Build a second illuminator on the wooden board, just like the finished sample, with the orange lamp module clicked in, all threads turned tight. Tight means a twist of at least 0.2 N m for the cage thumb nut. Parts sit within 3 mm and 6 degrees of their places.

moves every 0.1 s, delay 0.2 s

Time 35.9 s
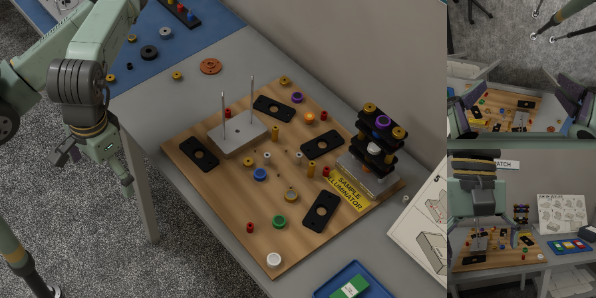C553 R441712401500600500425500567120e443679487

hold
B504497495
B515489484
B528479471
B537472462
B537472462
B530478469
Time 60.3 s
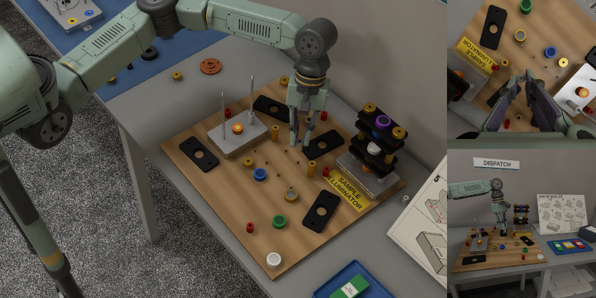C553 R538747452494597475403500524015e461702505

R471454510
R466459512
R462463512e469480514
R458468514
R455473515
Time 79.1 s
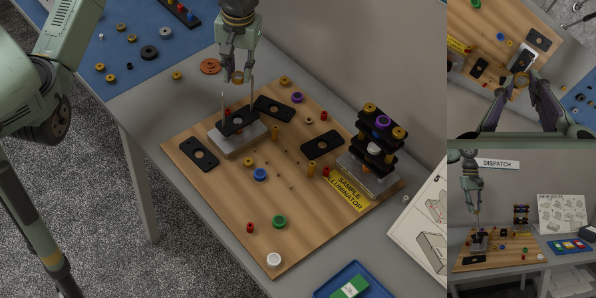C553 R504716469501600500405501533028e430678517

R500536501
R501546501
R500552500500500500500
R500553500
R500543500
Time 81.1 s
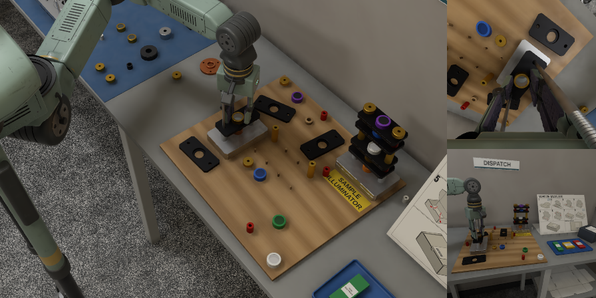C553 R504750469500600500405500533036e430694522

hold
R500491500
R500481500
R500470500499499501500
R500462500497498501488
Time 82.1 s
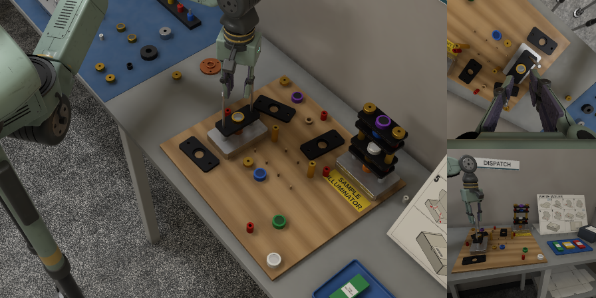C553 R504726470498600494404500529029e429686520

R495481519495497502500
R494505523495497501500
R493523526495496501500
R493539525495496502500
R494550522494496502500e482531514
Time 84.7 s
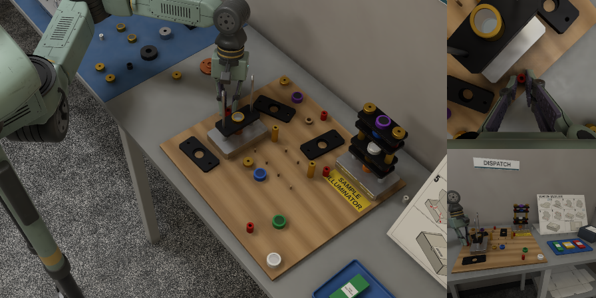C553 R498766489496597475401500516015e414714529

hold
R500492500
R500482500
R500467500
R500456499500501500500
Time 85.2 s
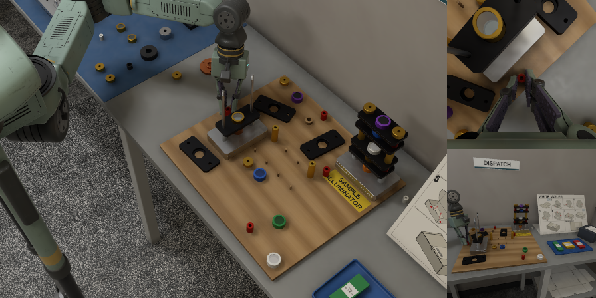C553 R498764489496597475401500516014e414713529

R501447499500503501500
R502447498500506501500
R505447496500509500500e515470492
R509447493500510500500e515459488
R513450489500510500500e522459484
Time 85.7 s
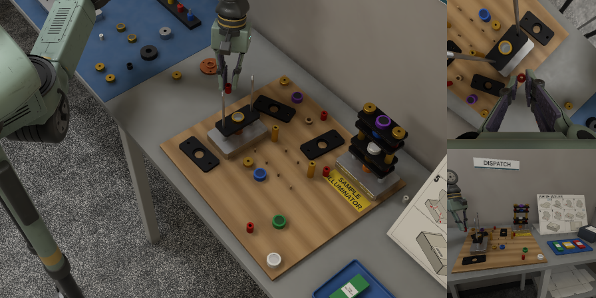C553 R499740488495597475402500521014e417702528

R518453486500510500500e527469483
R522464483500509500500e532481483
R525475482500507500500e533486483
R521490484500504500500
R516499488500502500500
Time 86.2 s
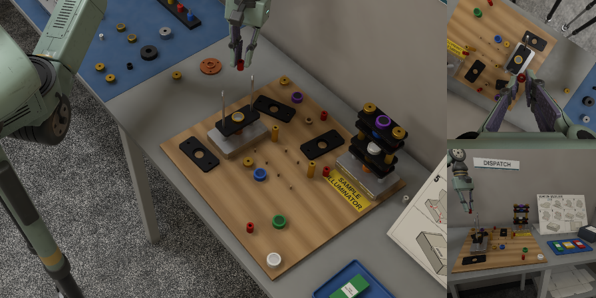C553 R507717482490597477407500538014e429685520

R508503494
hold
R500501500
R500500500
hold
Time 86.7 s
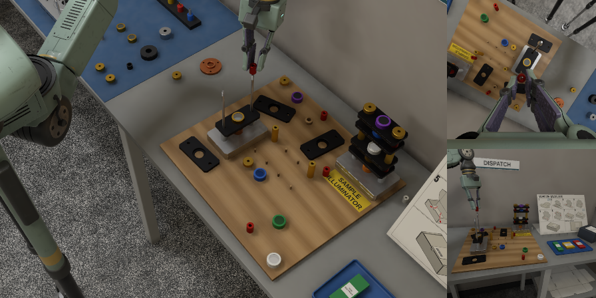C553 R513716478489597477408500540014e437684516

R500502500499501500500
R500505500
R500507500499500500500
R500509500
R500513500
R500520500
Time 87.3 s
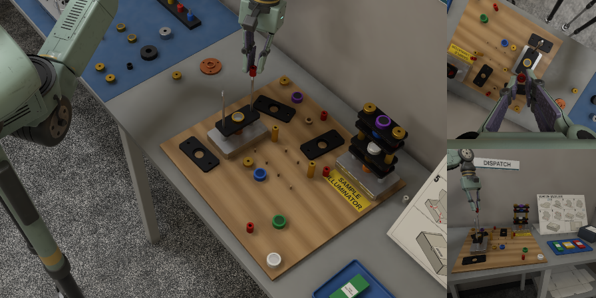C553 R513718477489596476409500541014e437685517

R500532500
R500543501
R500551501
R500550500
R500540500
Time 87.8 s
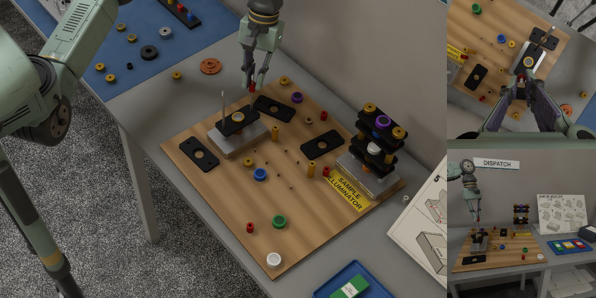C553 R513733477489596476409500541014e436692520

R500528500
R500515500
R500507500500500500513
hold
hold
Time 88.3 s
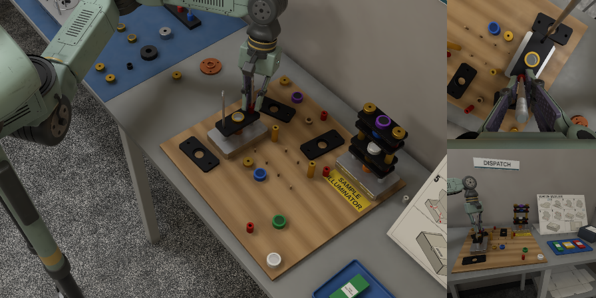C553 R513749477489596476409500541014e435701522

hold
hold
hold
R500491500
R500480500
R500467500
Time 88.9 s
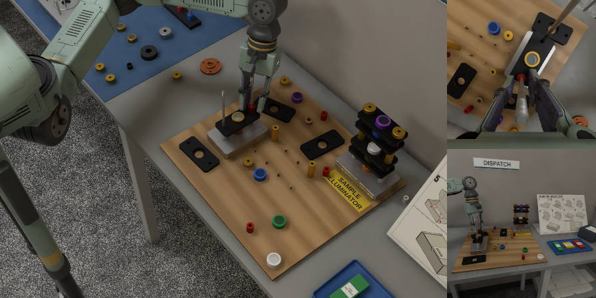C553 R513749477489596476409500541027e435701522

R500459500e501476494
R500455500
R500455500
R500455499
R500456499
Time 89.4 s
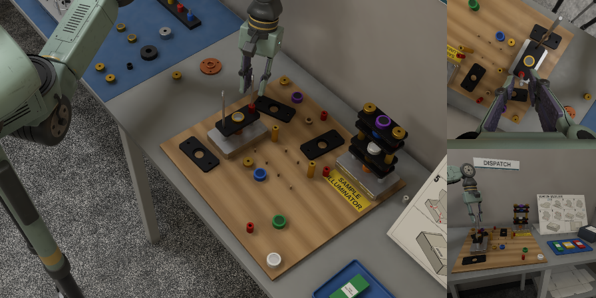C553 R513732478489596476409500541027e435692520

R500466497
R500477493
R500493481
R499506469500500500503
R498519459
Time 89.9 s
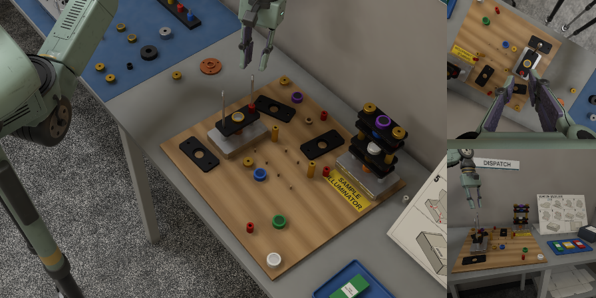C553 R513714477490596476409500541027e437683516

R498527453
R499531451
R499531452e515505493
R498532453500500500500
R498533453
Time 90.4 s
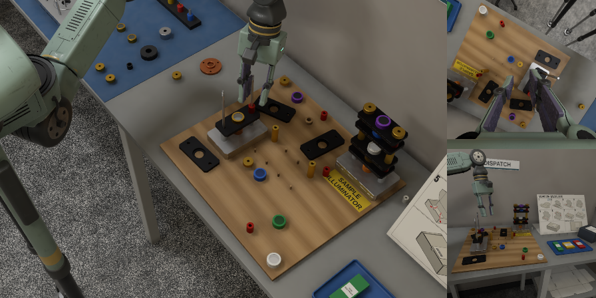C553 R512723456489597476409500541030e443685514

R499534454
R499535454
R498535453
R498535453
R498534454
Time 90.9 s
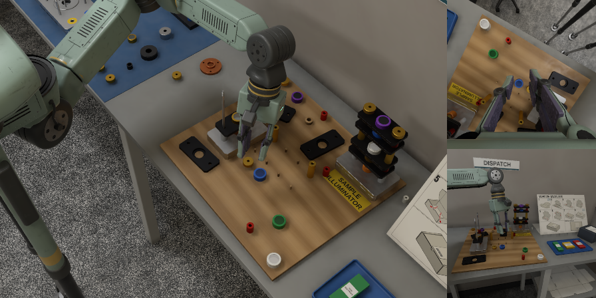C553 R511740432489597476409500541030e453689508

R499532457500500499500
R499525466
R499517477
R500508490
hold
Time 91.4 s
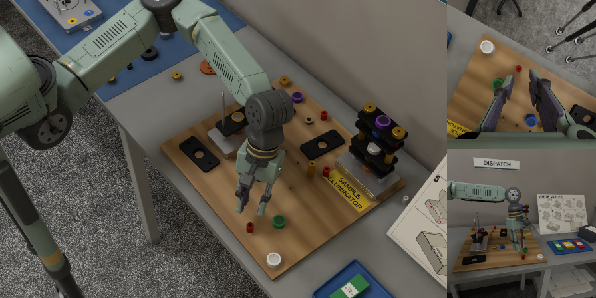C553 R511756409489597477409500541030e466694498

hold
R500499500
hold
R500500500
R500504500
R500511500
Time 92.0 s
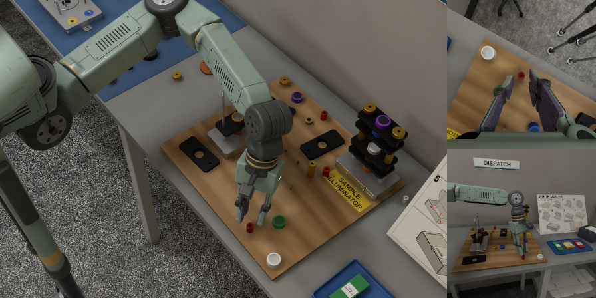C553 R511758407490597477409500541030e468695497

R500516500
R500518500
R500514500500500500470
R500507499
R500503500
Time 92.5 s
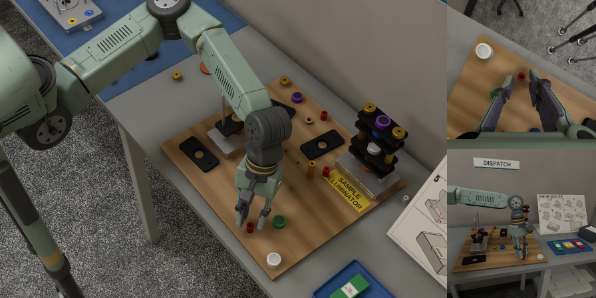C553 R511764407490597477409500541030e468697497

hold
hold
hold
hold
R500492500
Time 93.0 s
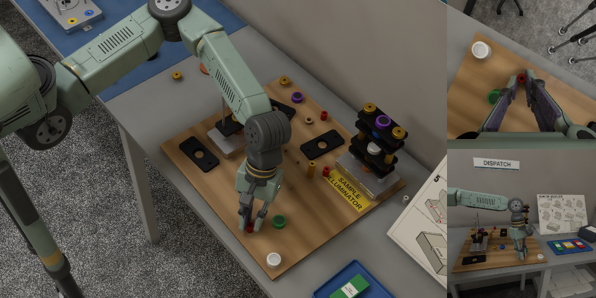C553 R511766406490597476409500541015e469698497

R500481501
R499465505
R498454510
R496450518
R494451524e479477512
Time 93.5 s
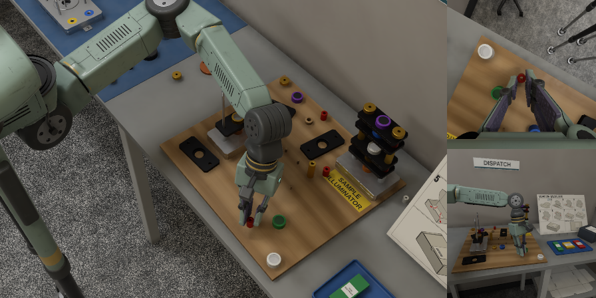C553 R510758407490597477409500541014e467695497

R492454530
R492458533
R491460538
R490464541
R490468544
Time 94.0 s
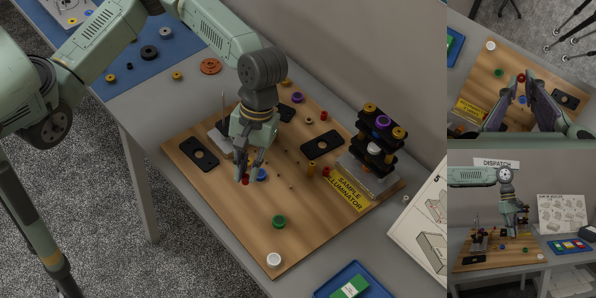C553 R508736418490597476409501541014e456685504

R490471547
R489476548
R488480550
R488487551
R488494551e470504515
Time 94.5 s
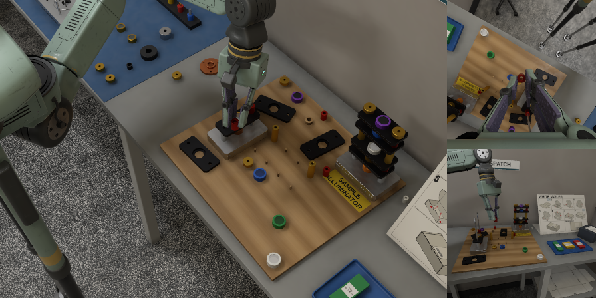C553 R502718443490597476409501541014e441682513

R491502538
R494507526
R498506512
hold
R500500500
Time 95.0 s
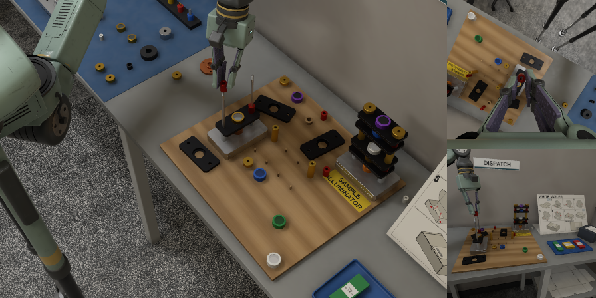C553 R497715464490597476409501541014e428685520

hold
R500501500
R500503500
R499505500
R499507501
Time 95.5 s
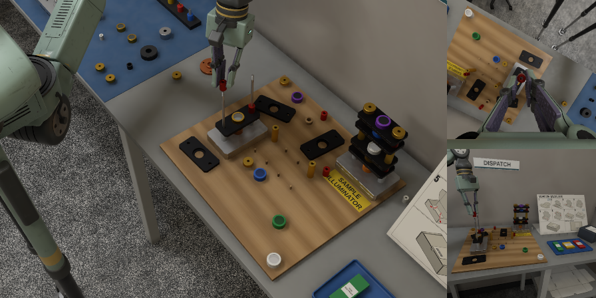C553 R496716465490597477409500541014e427685521

R500509501
R500513500500500501500
R500519500
R500531500
R500543500
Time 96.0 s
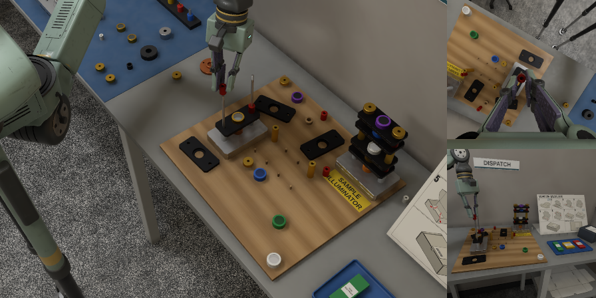C553 R496720465489597476409500541014e427687521

R500550500
R500550500
R500540500
R500528500
R500515500
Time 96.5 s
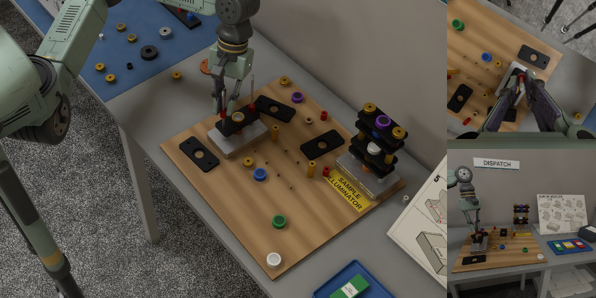C553 R496741465488596476409499541014e427698525

R500507500500499499513
hold
R500501500500500500500
hold
hold
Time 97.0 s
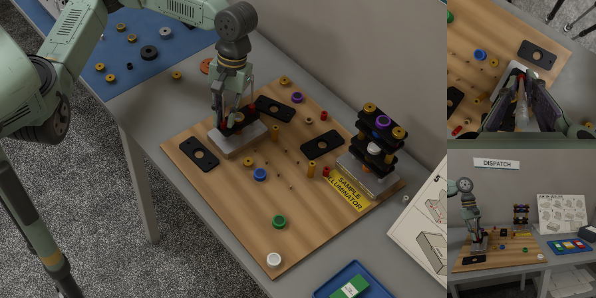C553 R496749465490597476408500540020e426703526

hold
R500491500e499492499
R500481500
R500471500
R500468500
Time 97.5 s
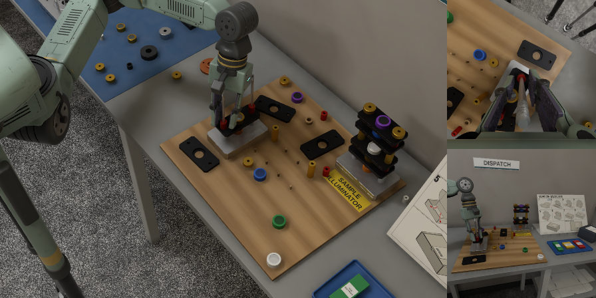C553 R496749465489597476409500541027e426702526

R500466500
R500465500
R500466500
R500467500
R501470500
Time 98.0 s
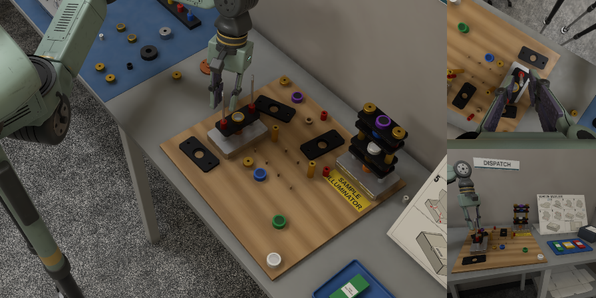C553 R496732465489597476409500540027e426693524

R505476500500501500500
R519483499501503500500
R535489498502506499500
R550496496503509498500
R556502497505511498500
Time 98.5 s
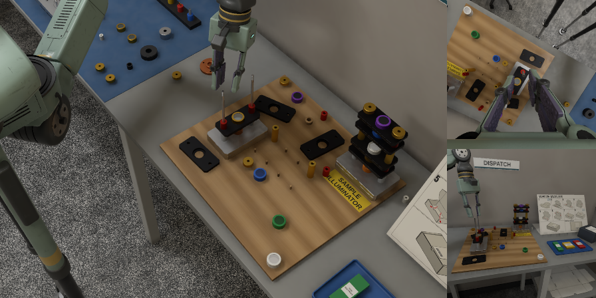C553 R498719465489597477409500541027e430687520

R559508497505513497500
R559514497506515495500
R557521497506516494500
R554528497506517494534
R549536497506517494500
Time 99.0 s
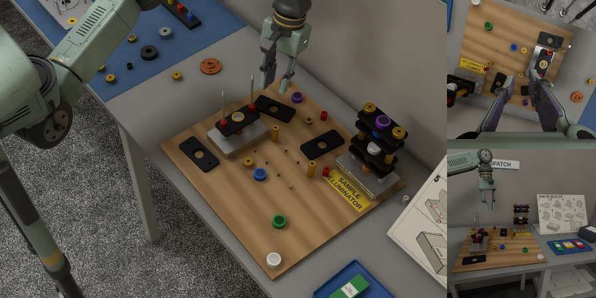C553 R527719464489598486420499559027e454686506

R543543498505516494500
R534550499504514494500
R526555500504513494500
R517558500503511495500
R510556500502509496500
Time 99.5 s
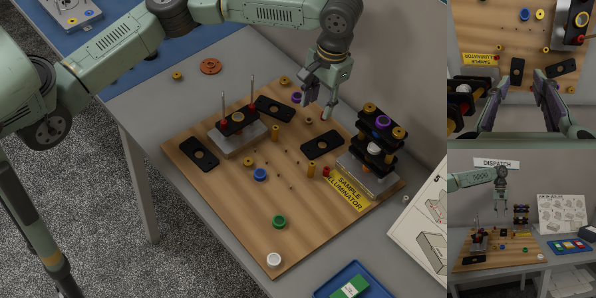C553 R550737462495600496439500579048e470694494

R504546500
R501531500
R500516500500500499500
hold
hold
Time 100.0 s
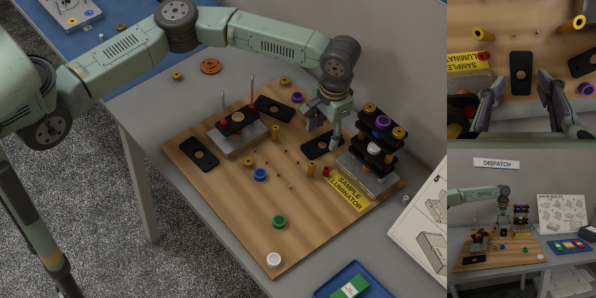C553 R555762462499600500449500586061e471706495

hold
R500503500
R500507500
R500510500
R501509500500500500460
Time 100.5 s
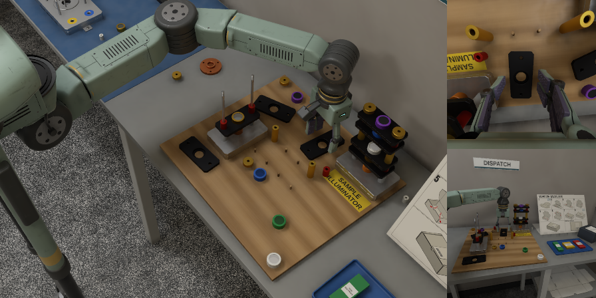C553 R555764462500600500450500586061e471707496

R500506500500500500460
R500503500500500500460
R500501500500500500460
R500500500500500500460
R500500500500500500490
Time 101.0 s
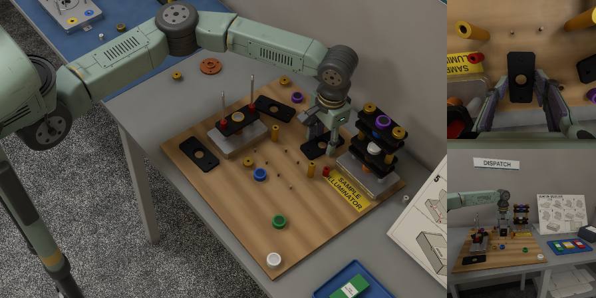C553 R555767462500600500450500586048e471709496

R500500500500500500490
R500500500500500500490
hold
hold
R500492500
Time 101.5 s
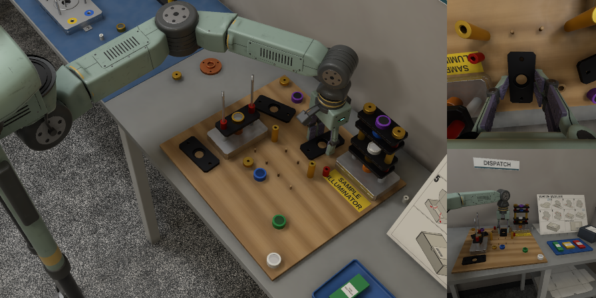C553 R555767462500600500450500586047e471709496

R500482500
R498466501500499500500
R495454501
R490447501500498500500
R486448501
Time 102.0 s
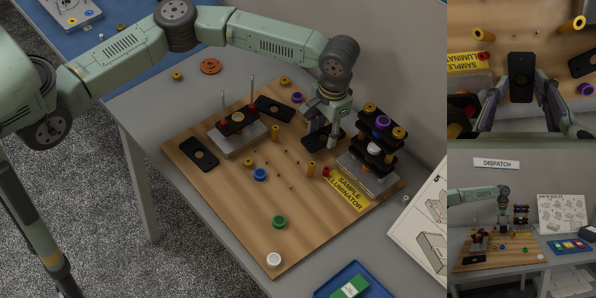C553 R555758463500600500449500586047e471705496

R481449503500498500500
R476450503500498500500
R470454504500498501500
R466460504500498501500
R460464506500497501500
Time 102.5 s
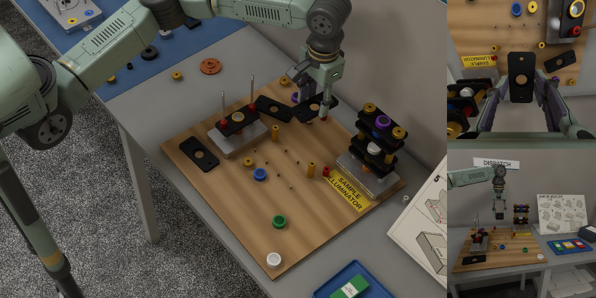C553 R545731464501600500446501584047e465692499

R456469506
R452476507500498501500
R450483507500498501500e461488522
R447493508
R450501507499499501500
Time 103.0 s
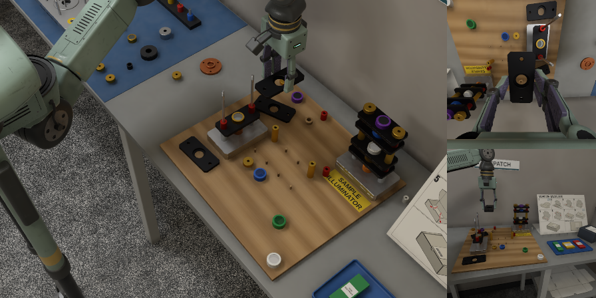C553 R523715467501600501443500582047e450682508

R462508505499499501500
R476509503
R489507501
hold
hold
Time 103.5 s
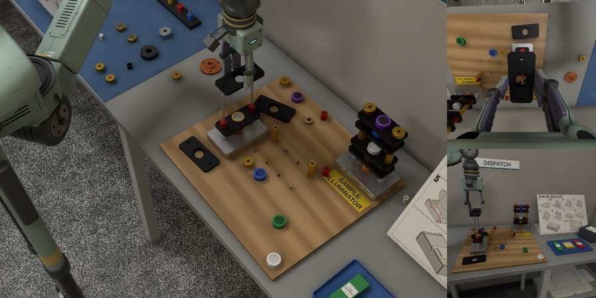C553 R504717469501600500441500581047e433682517

hold
R500502501
R500504501500499500500
R500507500
R500509500
